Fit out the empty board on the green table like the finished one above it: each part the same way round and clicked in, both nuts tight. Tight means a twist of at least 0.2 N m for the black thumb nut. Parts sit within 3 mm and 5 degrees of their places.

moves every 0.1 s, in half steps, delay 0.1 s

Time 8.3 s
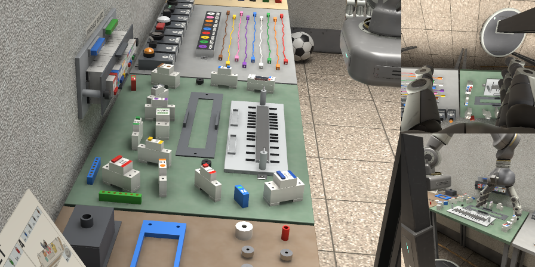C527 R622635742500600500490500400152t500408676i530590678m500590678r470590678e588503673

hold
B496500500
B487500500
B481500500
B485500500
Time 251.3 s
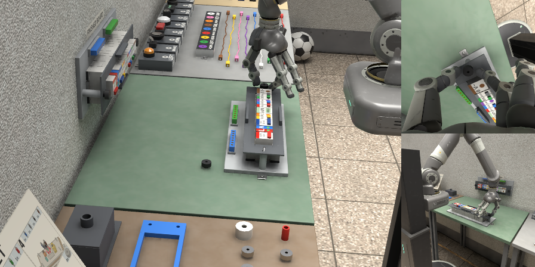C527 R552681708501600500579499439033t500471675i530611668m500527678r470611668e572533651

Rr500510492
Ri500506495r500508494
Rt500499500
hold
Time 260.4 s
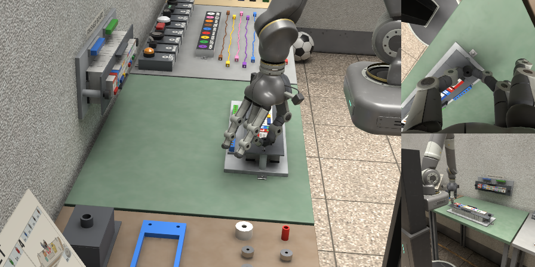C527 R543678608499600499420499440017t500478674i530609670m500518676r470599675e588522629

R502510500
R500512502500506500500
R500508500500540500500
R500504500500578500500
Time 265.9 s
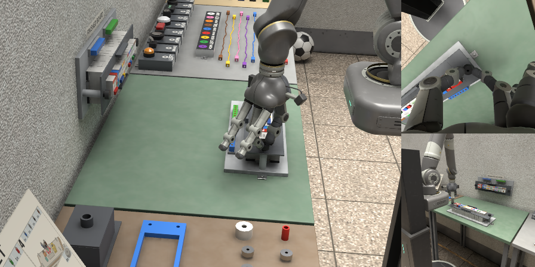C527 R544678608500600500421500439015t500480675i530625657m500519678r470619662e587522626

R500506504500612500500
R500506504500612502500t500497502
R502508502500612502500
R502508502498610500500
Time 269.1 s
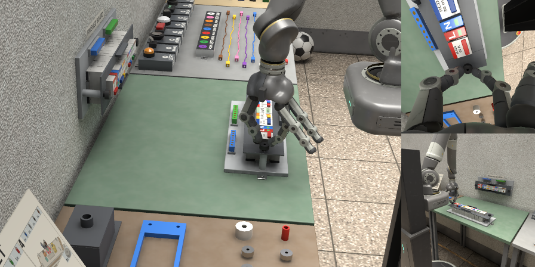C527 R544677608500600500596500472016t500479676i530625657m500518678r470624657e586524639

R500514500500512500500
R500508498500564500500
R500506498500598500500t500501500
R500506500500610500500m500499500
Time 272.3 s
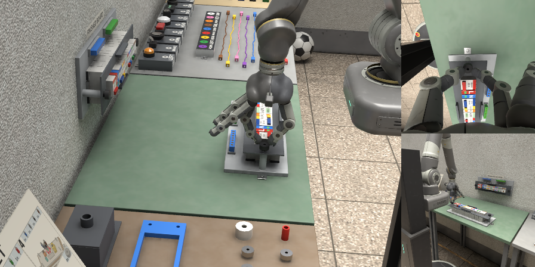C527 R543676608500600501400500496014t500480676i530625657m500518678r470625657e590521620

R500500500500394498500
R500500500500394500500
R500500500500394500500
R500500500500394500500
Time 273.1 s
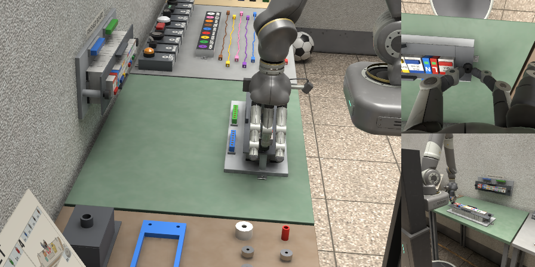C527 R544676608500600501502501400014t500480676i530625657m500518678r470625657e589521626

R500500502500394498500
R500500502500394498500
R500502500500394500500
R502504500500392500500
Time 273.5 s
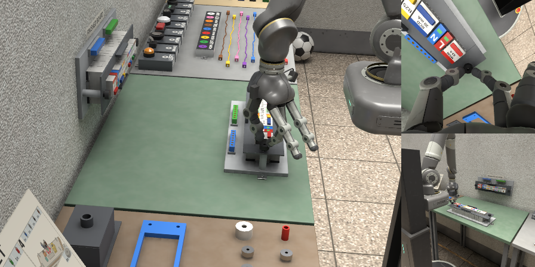C527 R544676608500600501575500434014t500480676i530625657m500518678r470625657e588522632

R500508500500418500500
R500514500
R500512500500522500500
R500508500500574500500m500501501
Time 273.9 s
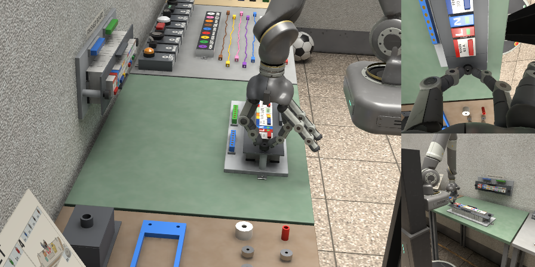C527 R544678608500600500596500473014t500480676i530625657m500517677r470625657e585523636

R500508498500604500500
R500506498500610500500
R500506500500612500500t500503499i500499501m500496499r500499501
R500508500500612500500t500504499i500496503m500494498r500495504
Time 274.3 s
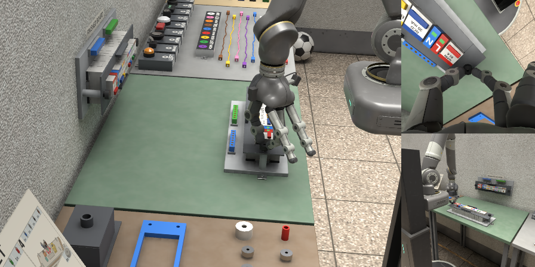C527 R544678608500600501552501415015t500480675i530625657m500518678r470625657e586523631

R500506500498610500500i500495504r500493506
R500506500498610500500i500496504r500492506
R500506500500612500500i500494505
R500506500500612500500r500497503
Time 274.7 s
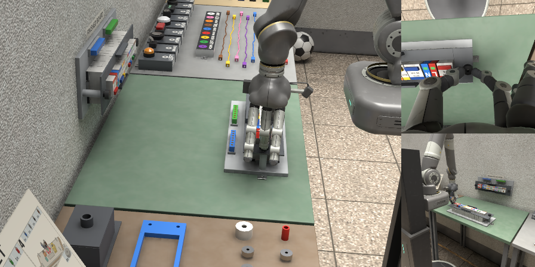C527 R544678608500600500471500404013t500481675i530620661m500518677r470617663e587522626

R500506502500612500500i500497502r500499501
R500506502500612500500i500499501
R500506502500610500500i500499501r500502498
R500506502500610500500
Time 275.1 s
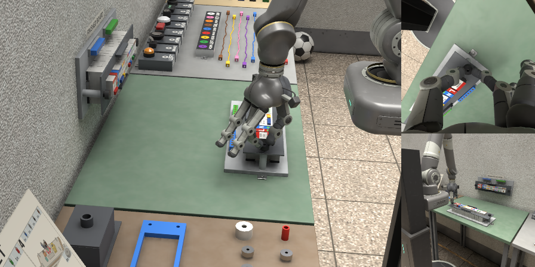C527 R543678608500600500405500468013t500481675i530616664m500518677r470611668e588522621

R500506502500612502500i500501499
R500506502500612502500
R500506502500610500500
R500508500500612500500i500499501
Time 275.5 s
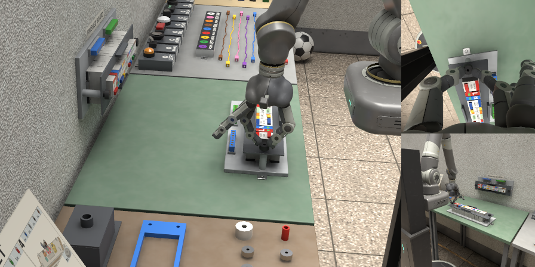C527 R543678608500600500408500540013t500481675i530617664m500517677r470614666e588522618

R500502500500592500500
R500494500500556500500
R500492500500526500500i500501499
R500494500500510502500t500503499m500495499r500504497
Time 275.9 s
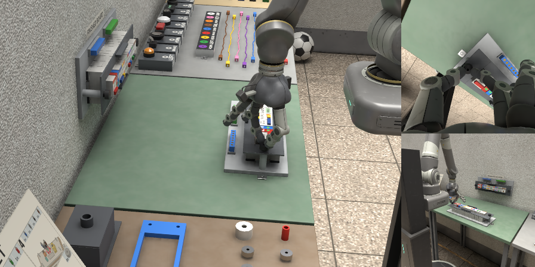C527 R543677608500600500443500582008t500483675i530616665m500515676r470614666e590521615

Rt500496501i500509493m500504502r500512490
Rr500511491
Rr500505496
R500500500500476500500t500498501r500502498
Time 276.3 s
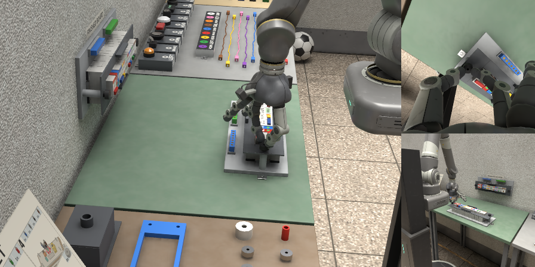C527 R543677608499600500445500584014t500480675i530623658m500518678r470624657e591521615

R500498500500432498500
R500498500500402498500i500501499
R500498500500394500500
R500500500500394500500r500503497
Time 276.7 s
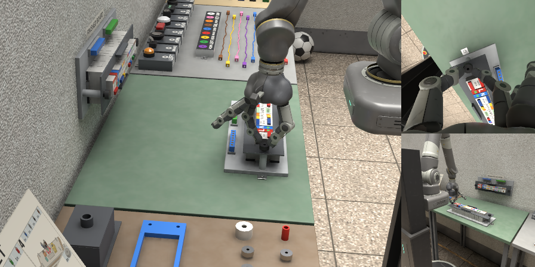C527 R543677608500600500405500532015t500479676i530624657m500518678r470623659e590521617

R500500500500396500500
R500500500500396500500
R500500500500394498500
R500500500500394498500
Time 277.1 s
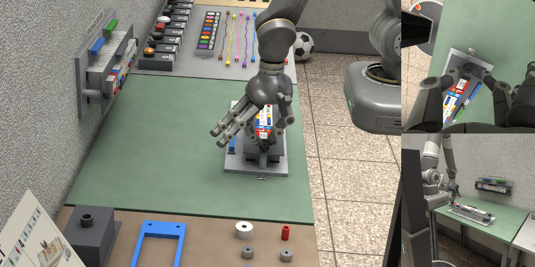C527 R543677608500600500407500462015t500479676i530625657m500518678r470622659e590521620

R500500500500394500500
R500500500500394500500
R500500500500394500500
R500500500500394498500
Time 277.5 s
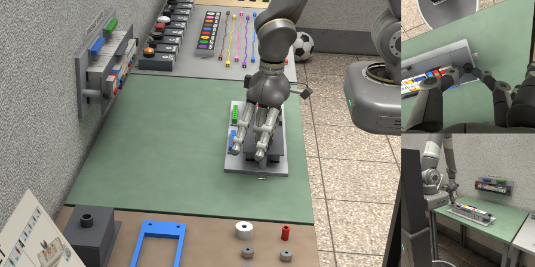C527 R543676608500600501465500406015t500479676i530625657m500518678r470622659e589521623

R502500500500394498500
R502500500500394500500
R502500500500396500500
R500500502500394498500
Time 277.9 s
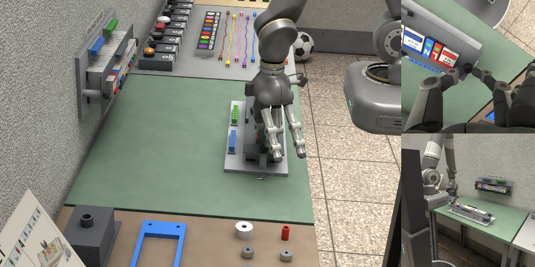C527 R544677608500600501546501411015t500479676i530625657m500518678r470622659e588521627

R500502502500392498500
R500504500498392500500
R500510500498428500500
R500514500500478500500
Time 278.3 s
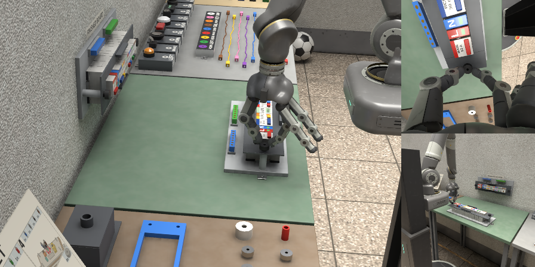C527 R544678608500600500597500474015t500479676i530625657m500518678r470622659e586523633

R500512498500534500500
R500506500500582500500
R502504500500606500500m500498500
R502506500500612500500
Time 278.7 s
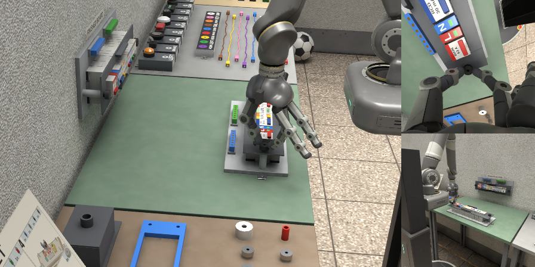C527 R544679608500600500580500440017t500480676i530625657m500520678r470622659e585523631

R500504500500610500500
R500504500500610500500m500497499
R500504500500612500500
R500504500500612500500
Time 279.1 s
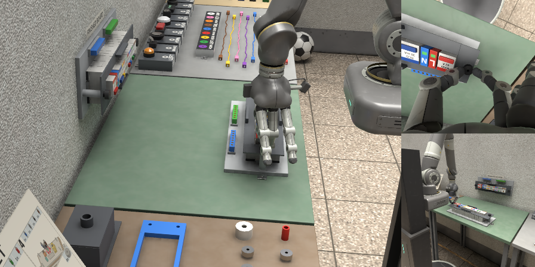C527 R544679608500600500508500400017t500479676i530625657m500520678r470622659e586522626

R500504500500610500500m500496499
R500504500500610500500t500501500
R500504500500612500500
R500504500500610500500
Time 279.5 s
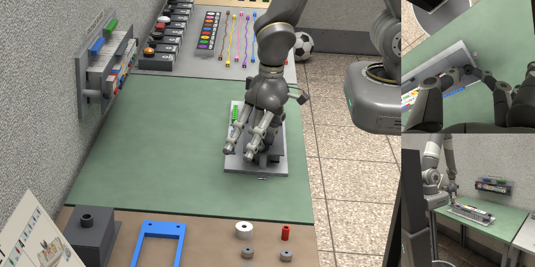C527 R543679608500600500424501435017t500479676i530625657m500519678r470622659e587522620

R500504500500610500500m500495499
R500504502500612502500
R500504502500612502500
R500504502500610500500m500495499
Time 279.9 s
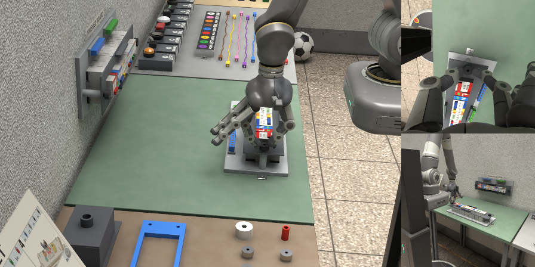C527 R543679608500600500400500504016t500479676i530625657m500519678r470622659e588522617

R500504500500610500500
R502504500500610500500
R502498500500584502500m500495498
R500490500502548500500m500494498
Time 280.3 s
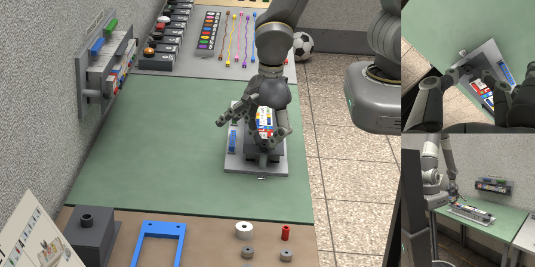C527 R543679608500600500433500575016t500479676i530625657m500519679r470622659e588522613

R500490500500522500500
Rm500497499
Rm500501501
Rm500502501
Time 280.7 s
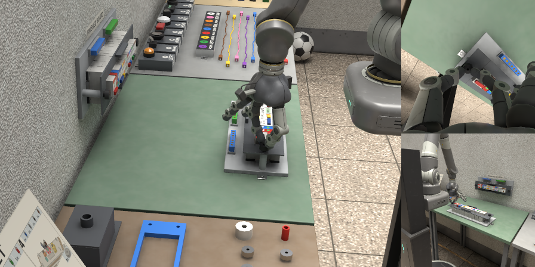C527 R543677608500600500445500584011t500480676i530625657m500515677r470622659e591521613

Rm500503501
R502498500500468500500
R500498500500424500500
R500498502500400500500
R500498500500394500500
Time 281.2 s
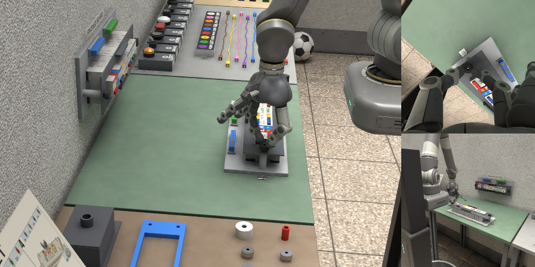C527 R544677608500600500424500565014t500480676i530625657m500517678r470622659e591521614

R500498500500394500500
R500500500500394500500
R500500500500394498500
R500500500500394498500
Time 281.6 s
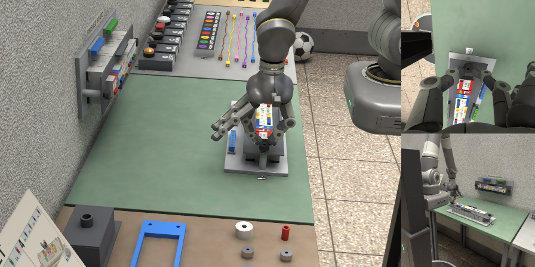C527 R543677608500600500401500488014t500480676i530625657m500518678r470622659e590521618

R500500500500394500500
R500500500500394500500
R500500500500394500500
R500500500500394500500
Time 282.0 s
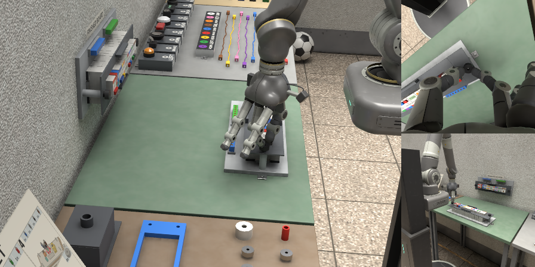C527 R544677608500600501451501413014t500480676i530625657m500518678r470622659e589521622

R502500500500394498500
R502500500500396498500
R500500500498396500500e500502510
R500500500498394500500
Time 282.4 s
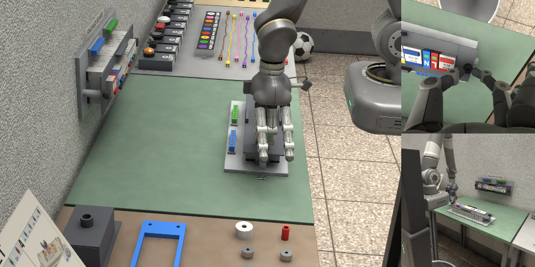C527 R544677608500600501530500405014t500480676i530625657m500518678r470622659e589521625

R500500500500392500500
R500502502500392500500
R500506502500396500500
R500510500500436500500
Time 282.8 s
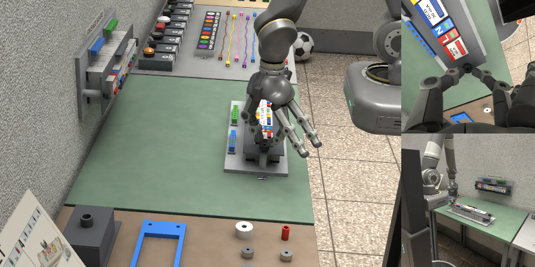C527 R544677608500600500586500449014t500480676i530625657m500518678r470622659e588522628

R500514500500488500500
R500510498500546500500t500499500
R502506500500590500500
R502508498500608500500
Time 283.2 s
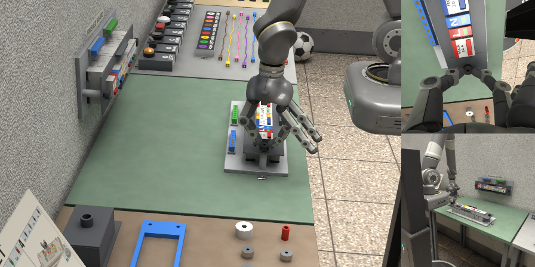C527 R544678608500600500588500453014t500480675i530625657m500518678r470622659e586522627

R500506498500610500500
R500506500500610500500
R500506500500612500500
R500506500500612500500t500499501m500500501
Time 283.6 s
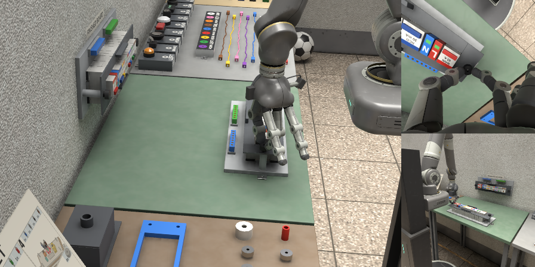C527 R544679608500600500525500403015t500480675i530625657m500518678r470622659e587522623

R500506500500612500500
R500506502500610500500
R500506502500610500500
R500506502500612500500
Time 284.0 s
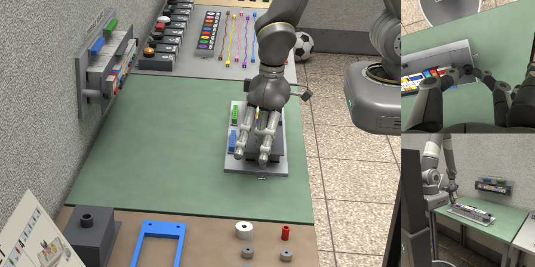C527 R544679608500600501453500412015t500480675i530625657m500518678r470622659e588522620

R500506502500612500500t500499501
R500506502500610500500
R500506502500610500500
R502506502500610500500t500499501
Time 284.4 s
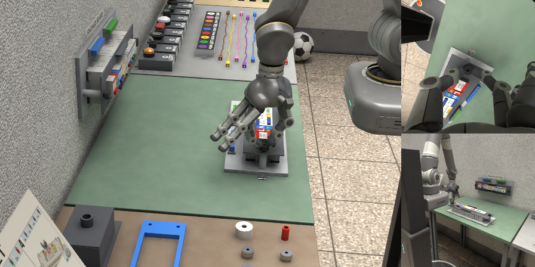C527 R543679608500600500403500476015t500480676i530625657m500518678r470622659e588522616

R502506502500612500500
R502506502500612500500
R502506502502606500500t500499501
R502500502502578500500
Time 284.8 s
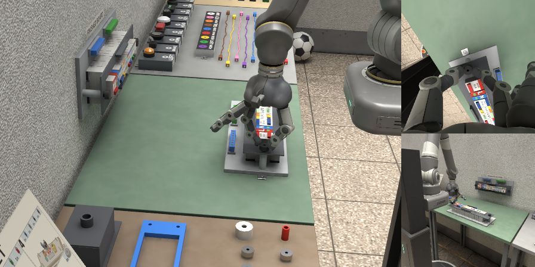C527 R543679608500600500424500564016t500479676i530625657m500518678r470622659e589522611

R502492500500544500500
R502492500500518500500t500500501
R500496500500506500500t500501500m500499499
Rt500501499
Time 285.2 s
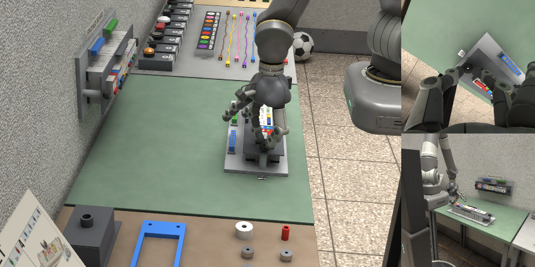C527 R544677609500600500445500584016t500479677i530625657m500518679r470622659e591522610

hold
R500500500500494500500
R500498500500458502500
R500496500500416502500
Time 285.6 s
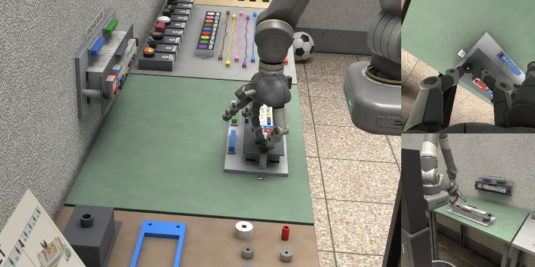C527 R544677608501600500444500583015t500480676i530625657m500518678r470622659e591522610

R500498502500398500500
R500500502500394498500
R500500500500394498500
R500500498500394500500
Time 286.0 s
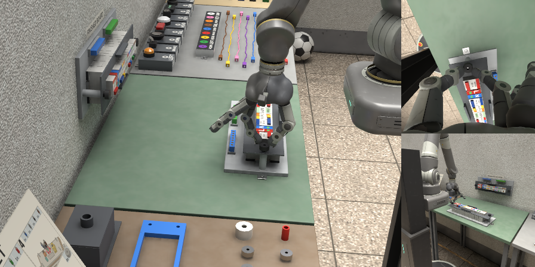C527 R543677609500600500403500525015t500480676i530625657m500518678r470622659e591521614

R500500498500394500500
R500500500500394500500
R500500500500394500500e500500508
R502500500500394498500
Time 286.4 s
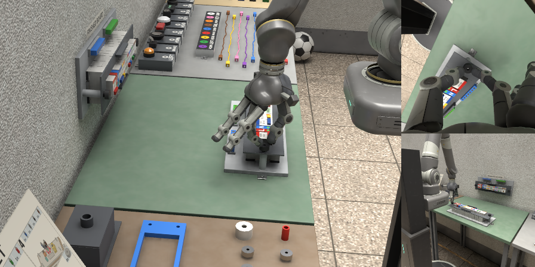C527 R543677608500600500416500445015t500480676i530625657m500518678r470622659e590521617

R502500500500394498500
R500500502500396500500
R500500500500394500500
R500500500500394500500
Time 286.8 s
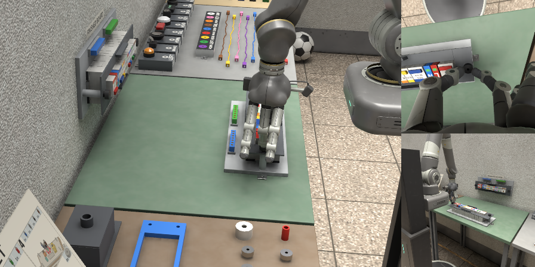C527 R544677608500600500483500401015t500480676i530625657m500518678r470622659e590521620

R500500500500394500500
R502500500500394500500
R502500502500394498500
R500502502500392498500
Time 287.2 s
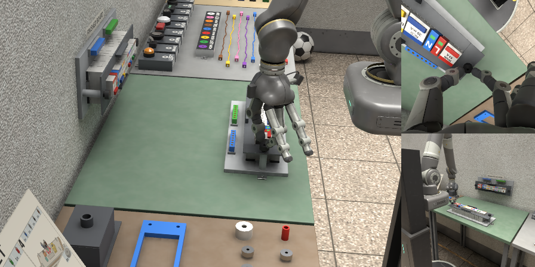C527 R544677608500600500562501421015t500480676i530625657m500518678r470622659e589521623

R498506500500402500500
R500512500500446500500
R500514500500500500500
R500510500500556500500
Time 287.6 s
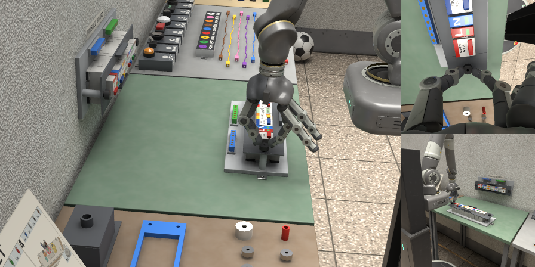C527 R544678608500600500597500475015t500480676i530625657m500518678r470622659e586522627

R502506500500594500500
R500506498500608500500m500500501
R500506500500612500500
R500506500500612500500
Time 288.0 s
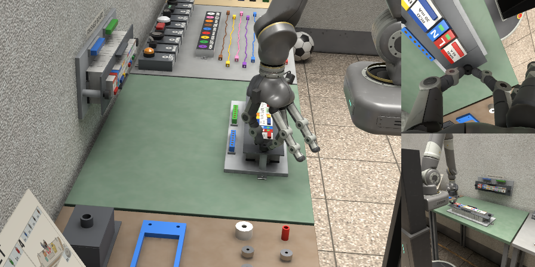C527 R544679608500600500567500426015t500480675i530625657m500518678r470622659e587522624

R500506500500610500500m500498500
R500504500500610500500
R500504500500612500500e503500472
R500504500500612500500m500497499
